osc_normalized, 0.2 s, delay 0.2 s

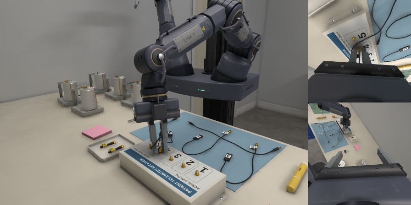R 388 -205 470, 68 43 -59, 71 -58 40, 110. L 699 230 57, 15 21 -97, -81 59 0, 15. Camera 1085 552 346, -72 -62 -32, -65 76 -4

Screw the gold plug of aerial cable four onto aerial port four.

[-0.002, -0.003, 0.000, 0.000, 0.000, 0.000, -1.00, -0.005, 0.001, -0.003, -0.013, -0.007, -0.432, 0.86]
